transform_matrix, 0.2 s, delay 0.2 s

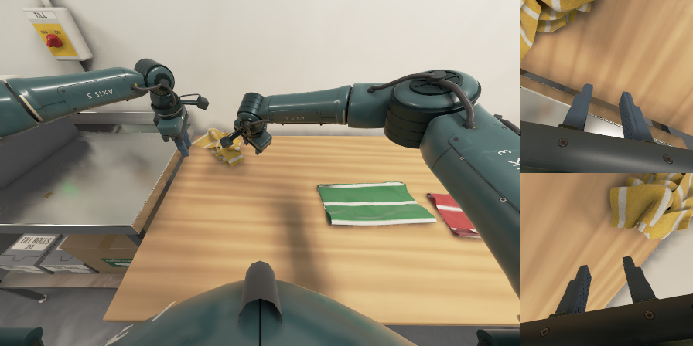R 625 25 927, 53 4 -85, 57 73 39, 42. L 570 228 960, 15 0 -99, -98 -11 -15, 35. Base. Head 0 43. Camera 112 0 1281, 73 0 -68, 0 -100 0
right matrix: -0.629 0.566 0.533 0.625 0.687 0.726 0.040 0.025 -0.365 0.391 -0.845 0.927; gripper: 0.042
left matrix: 0.108 -0.983 0.151 0.570 -0.994 -0.110 -0.001 0.228 0.018 -0.150 -0.989 0.960; gripper: 0.035
base: 0.000 0.000 0.000
head: 0.001 0.752

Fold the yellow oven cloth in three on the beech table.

right matrix: -0.703 0.405 0.584 0.632 0.488 0.873 -0.018 0.043 -0.517 0.272 -0.811 0.908
left matrix: 0.052 -0.991 0.121 0.557 -0.999 -0.053 0.000 0.232 0.006 -0.121 -0.993 0.955
